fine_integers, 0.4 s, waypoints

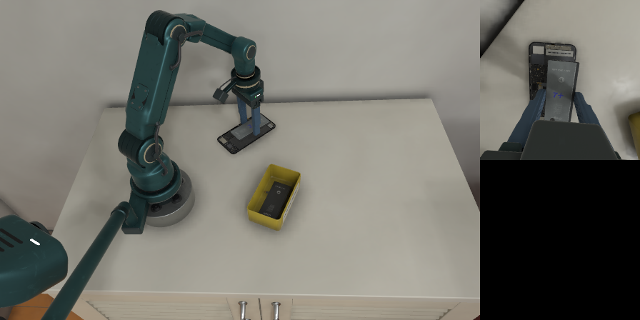R 204 211 44, 0 0 -100, 64 -77 0, 44. Camera 267 -475 732, -9 63 -77, 100 5 -8
20408,21088,4428,29525,10667,-17,4399

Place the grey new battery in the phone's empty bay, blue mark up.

20118,21456,2310,29494,10920,-25,3898
